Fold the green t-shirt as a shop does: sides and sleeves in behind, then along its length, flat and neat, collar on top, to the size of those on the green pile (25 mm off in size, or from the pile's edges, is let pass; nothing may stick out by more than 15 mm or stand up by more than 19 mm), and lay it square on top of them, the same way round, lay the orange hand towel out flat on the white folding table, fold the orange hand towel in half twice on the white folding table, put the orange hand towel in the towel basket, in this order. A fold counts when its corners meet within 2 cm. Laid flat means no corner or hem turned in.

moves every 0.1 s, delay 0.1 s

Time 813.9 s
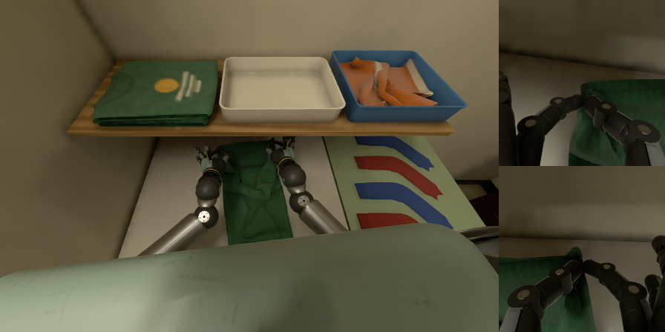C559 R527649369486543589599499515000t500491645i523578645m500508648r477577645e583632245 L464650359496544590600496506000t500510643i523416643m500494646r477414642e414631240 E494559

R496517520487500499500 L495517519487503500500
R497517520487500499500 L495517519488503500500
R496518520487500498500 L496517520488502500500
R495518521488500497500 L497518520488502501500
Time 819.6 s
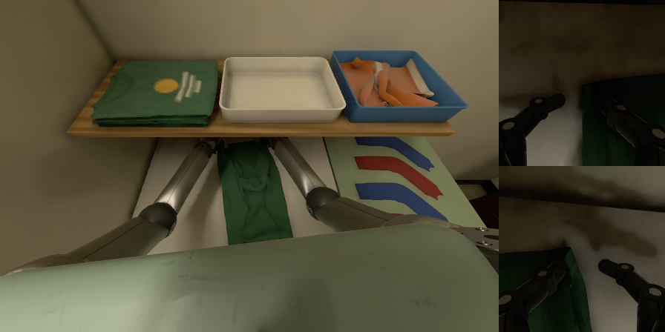C559 R522684402501588548598491515034t500473645i523601631m500525646r477602629e554622290 L456684391491588546600509502034t500527645i523398629m500475646r477398629e436622278 E494559

hold
R500490499 L500491499
R500481498499500501500 L501484498
R500478497 L501481497501500499500
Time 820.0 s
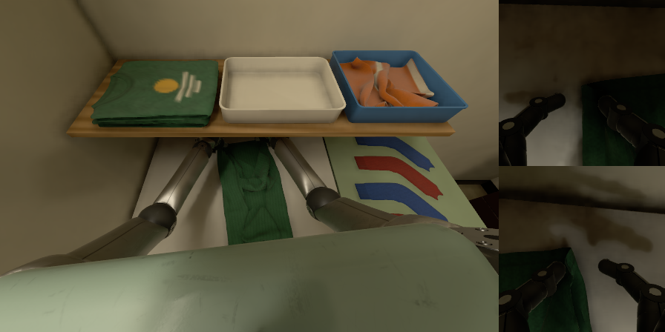C559 R522681402501588548598491515034t500473645i523602629m500525646r477602629e554622290 L456681391491588547600509502034t500527645i523398629m500475646r477398629e436622277 E494559

R500481496500499500500 L502482496
R499483494501499500500e505502498 L503483495501501499500
R499483492501499501500e505504495 L504484493501501499500
R499483488501498502500e503506491 L505484490501501499500
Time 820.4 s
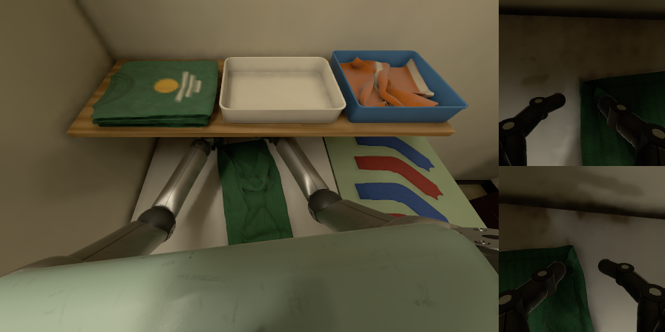C559 R522672400499588548598492516034t500473645i523602629m500525646r477602629e556623288 L458673389493588548600507501034t500527645i523398629m500475646r477398629e435623274 E494559

R499483484501498502500 L507483488502501499500
R499484480502498502500 L508485485502501499500
R498485477 L509486483502501499500
R498488474501498501500 L511488482501501499500
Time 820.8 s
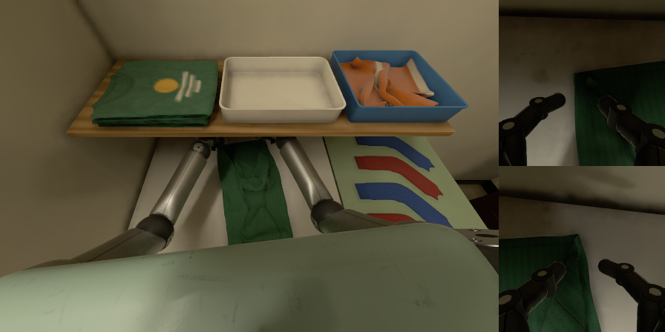C559 R521665392495586550598494519034t500473645i523602629m500525646r477602629e558628280 L461667384495586550600506500034t500527645i523398629m500475646r477398629e434626269 E494559

R498490474501498502500 L512489482501501498500
R498492473501499502500 L512491481502501498500
R498494472501499501500 L512493480
R498496471501499501500 L511494480
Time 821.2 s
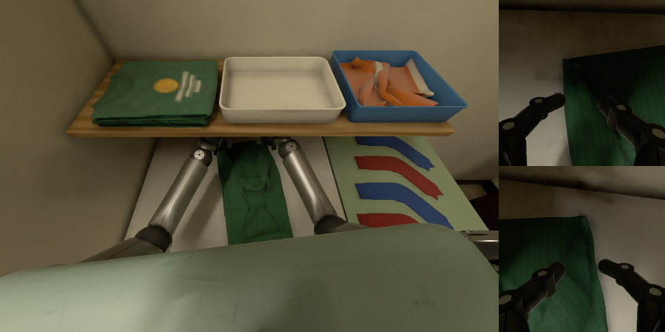C559 R520662381492585551598496521034t500473645i523602629m500525646r477602629e560632270 L466663376498585552600504498034t500527645i523398629m500475646r477398629e432629263 E494559

R497497474501499501500 L510496482501500499500
R498498484 L507498489
hold
R500500500 L500499500
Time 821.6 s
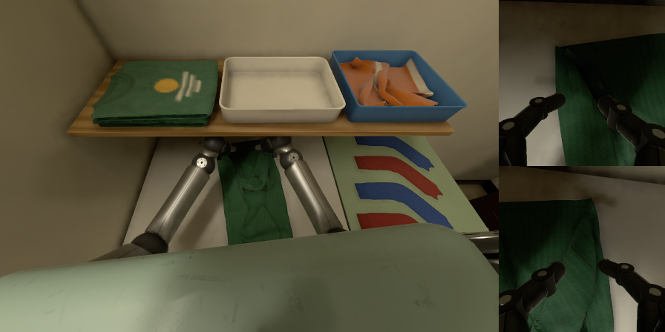C559 R520661374491585552598497522034t500473645i523602629m500525646r477602629e562633265 L469662371498585553600503498034t500527645i523398629m500475646r477398629e431630261 E494559

L500499500
hold
hold
hold
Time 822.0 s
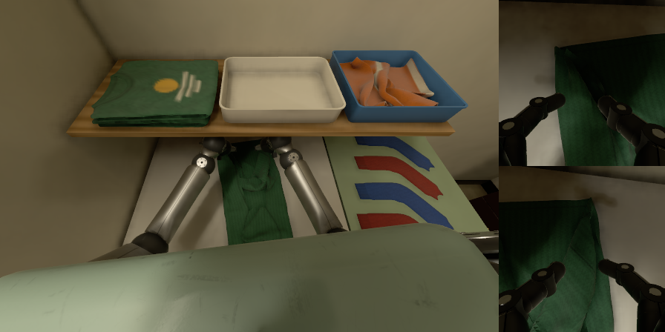C559 R520662374491585552598497522034t500473645i523602629m500525646r477602629e562633264 L469662371498585553600503498034t500527645i523398629m500475646r477398629e431630260 E494559

R501499499 L500498498
hold
L500499499
hold
hold
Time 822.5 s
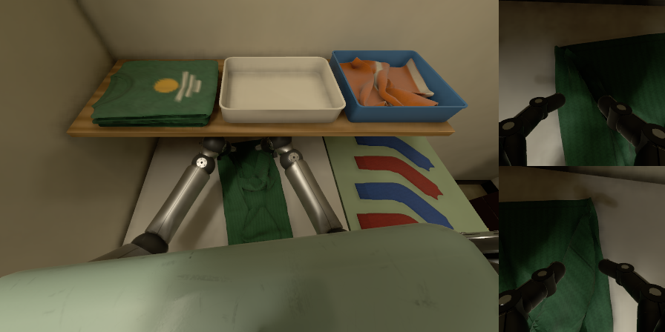C559 R520661374491585552598497522034t500473645i523602629m500525646r477602629e562633264 L469662371498585553600503498034t500527645i523398629m500475646r477398629e431630260 E494559

R498503502 L498501498501501500500
R497508505499501499500 L497504496
R496511507499502499500 L496505495501501500500e494501496
R496512508499502499500 L496505495501501500500
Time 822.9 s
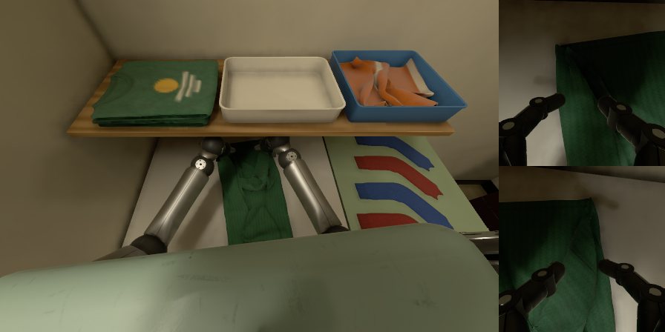C559 R519664376492586551598496521034t500473645i523602629m500525646r477602629e562633266 L469663370499584554600503497034t500527645i523398629m500475646r477398629e430630259 E494559

R496513508498502499500 L495506495501501500500
R496514508498502499500 L495506494501501500500
R495513508499502499500 L496506494501502500500
R496512508499502499500 L496506495
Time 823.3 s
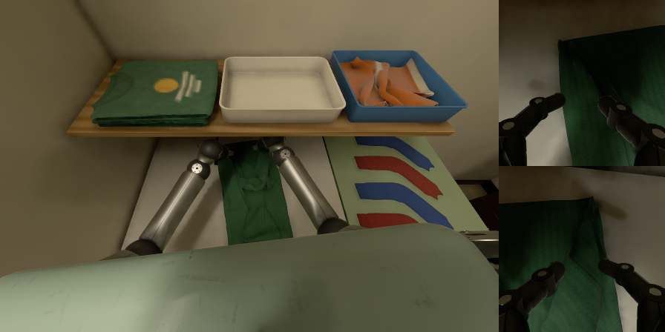C559 R517671380495587549598495517034t500473645i523602629m500525646r477602629e561631272 L466666368500583555600503495034t500527645i523398629m500475646r477398629e427631255 E494559

R497511507498501499500 L496505496501501500500
R497510506499501499500 L497504496
R498505503500501500500 L498502497
hold
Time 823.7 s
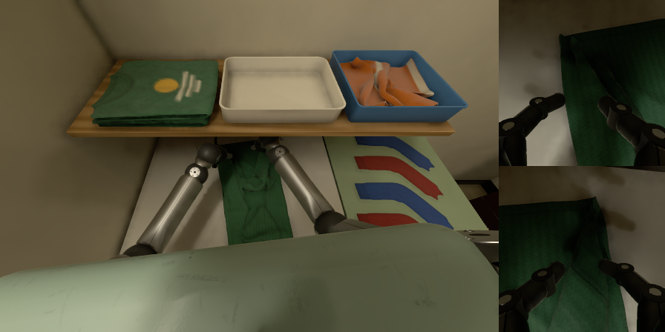C559 R516675383497588548599494516034t500473645i523602629m500525646r477602629e560630275 L465668367500583556600503494034t500527645i523398629m500475646r477398629e427632253 E494559

hold
hold
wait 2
R500500499
R500500500 L500500500
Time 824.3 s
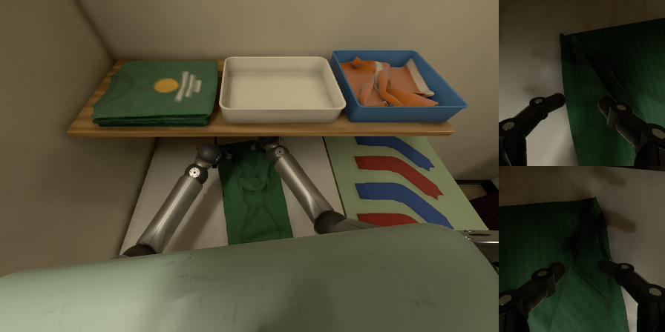C559 R516675383497588548599495516034t500473645i523602629m500525646r477602629e559630275 L465668367500583556600503494034t500527645i523398629m500475646r477398629e426632253 E494559

hold
hold
hold
R500504498
R500508498e502499502
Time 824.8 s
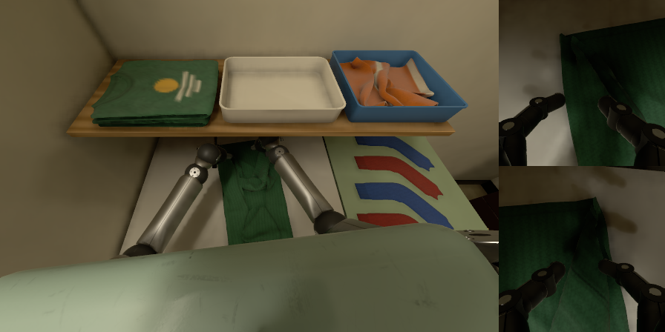C559 R516676383497588548599495516034t500473645i523602629m500525646r477602629e559630275 L465668367500583556600503494034t500527645i523398629m500475646r477398629e427632253 E494559

R500511498
R500511499500500500500
R500511498
R500509498
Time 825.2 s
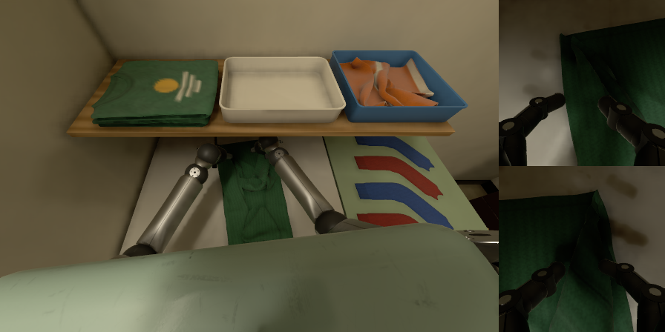C559 R516681383497588547599495516034t500473645i523602629m500525646r477602629e560630275 L465668367500583556600503494034t500527645i523398629m500475646r477398629e426632253 E494559

R500505498
R500501499
hold
hold
hold
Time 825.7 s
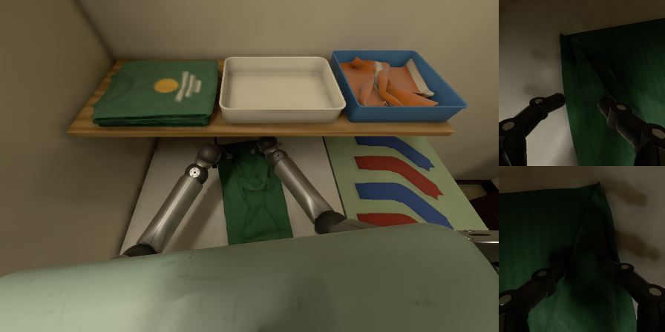C559 R516683382497588547599495516034t500473645i523602629m500525646r477602629e560630275 L465668367500583556600503494034t500527645i523398629m500475646r477398629e426632253 E494559

hold
R500499499500500499500t500503500m500497500
Rt500505500m500495500
R501499499500500498500
Rt500505500m500495500
R501499500500500499500t500505500m500495500
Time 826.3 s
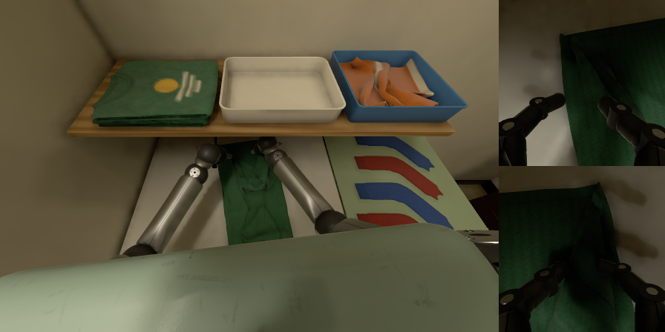C559 R516683382499588547599493516027t500477645i523602629m500521646r477602629e560630276 L465668367500583556600503494034t500527645i523398629m500475646r477398629e426632253 E494559

R501499500500500498500t500505500m500495500
Rt500505500m500495500
R500499499501500499500t500505500m500495500
R500499499501500499500t500505500m500495500
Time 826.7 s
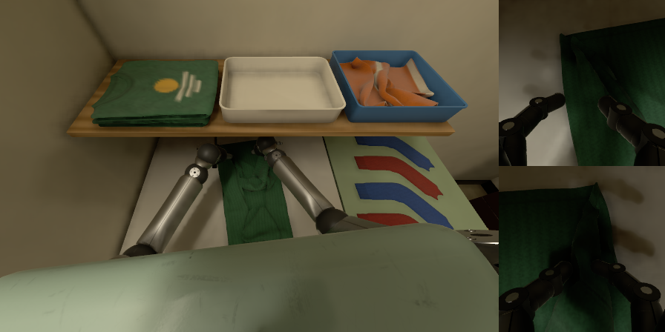C559 R516683383501588547598491516017t500482645i523602629m500516646r477602629e561629277 L465668367500583556600503494034t500527645i523398629m500475646r477398629e426632253 E494559

R501499499500500498500t500505500m500495500
R501499499500500498500t500505500m500495500
Rt500505500m500495500
Rt500505500m500495500
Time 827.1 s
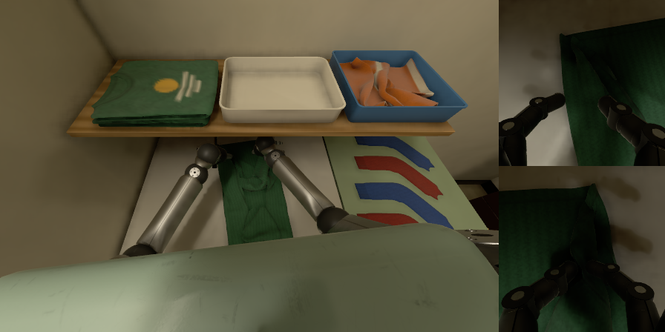C559 R516683382503588548598488516005t500488645i523602629m500510647r477602629e562629278 L465668367500583556600503494034t500527645i523398629m500475646r477398629e426632253 E494559

Rt500505500m500495500
Rt500505500m500494500
Rt500506499m500493499
Rt500503499m500496498
Rt500515493i500498502m500477488r500498502
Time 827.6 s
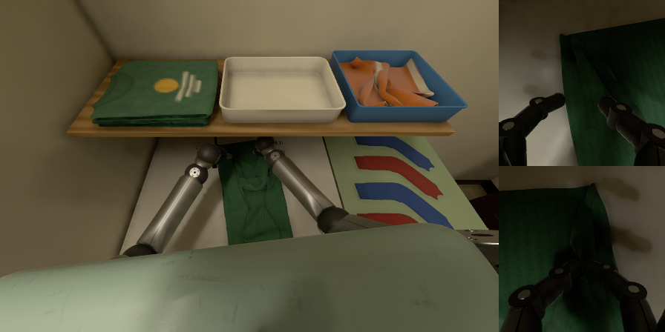C559 R516683383503588548598488516001t500490646i523602629m500508648r477602629e562629278 L465668367500583556600503494034t500527645i523398629m500475646r477398629e426632253 E494559

Rt500527484i500494505m500461473r500494505
Rt500535476m500451459
Ri500494505m500452460r500494505
Rt500534477i500494505r500494505
Ri500493505r500494505
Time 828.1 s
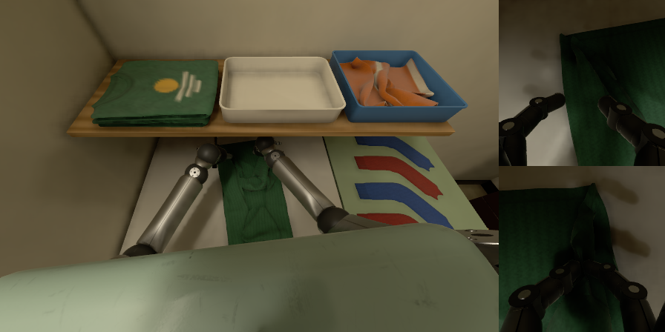C559 R516683382503588548598488516000t500491646i523597634m500508648r477597634e562629278 L465668367500583556600503494034t500527645i523398629m500475646r477398629e426632253 E494559

R500496500i500493505r500493505
R501490500501500500500i500494504
R502485501502500501500i500494504
R503484502r500498501
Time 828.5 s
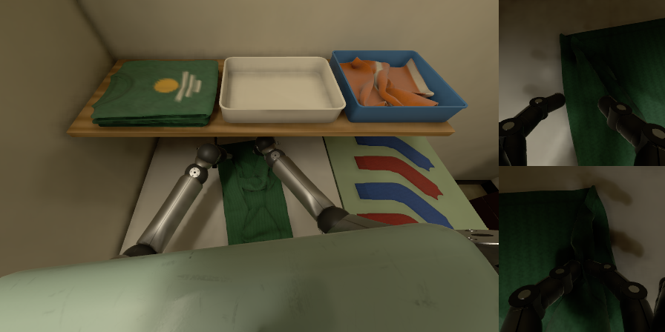C559 R517681383503588548598488516000t500491646i523589640m500508648r477590639e562629278 L465668367500583556600503494034t500527645i523398629m500475646r477398629e427632253 E494559

R504484503501500502500r500497501
R504483504502500502500r500497502
R506484504502500502500r500496502
R507484506502500501500r500495503
